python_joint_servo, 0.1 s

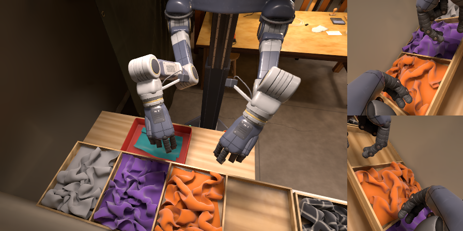R joints -17 77 27 58 -8 -97 -33, 674 -105 516, 5 2 -100, 86 51 5, 28, tips 15 25 124, 24 68 125, 6 68 126, -10 41 66, -21 39 59. L joints -2 75 -9 58 24 -94 -14, 671 76 515, 4 -3 -100, -85 52 -5, 27, tips 15 -26 125, 23 -68 125, 6 -68 126, -10 -40 66, -22 -39 59. Torso joints 761. Base. Camera 925 16 1017, -57 -21 -80, -26 96 -7
right.servo_j([-0.292, 1.351, 0.476, 1.021, -0.147, -1.685, -0.584])
right.gripper.move(0.028)
right.move_thumb(0.015, 0.025, 0.124)
right.move_index(0.024, 0.068, 0.125)
right.move_middle(0.006, 0.068, 0.126)
right.move_ring(-0.010, 0.041, 0.066)
right.move_little(-0.021, 0.039, 0.059)
left.servo_j([-0.035, 1.304, -0.160, 1.014, 0.421, -1.632, -0.244])
left.gripper.move(0.027)
left.move_thumb(0.015, -0.026, 0.125)
left.move_index(0.023, -0.068, 0.125)
left.move_middle(0.006, -0.068, 0.126)
left.move_ring(-0.010, -0.040, 0.066)
left.move_little(-0.022, -0.039, 0.059)
torso.move(0.761)
base.move(0.000, 0.000, 0.000)

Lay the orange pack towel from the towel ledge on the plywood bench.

right.servo_j([-0.257, 1.462, 0.457, 0.756, -0.150, -1.578, -0.565])
right.move_index(0.024, 0.068, 0.126)
right.move_middle(0.006, 0.068, 0.125)
left.servo_j([-0.045, 1.422, -0.162, 0.768, 0.426, -1.548, -0.311])
left.move_index(0.024, -0.068, 0.126)
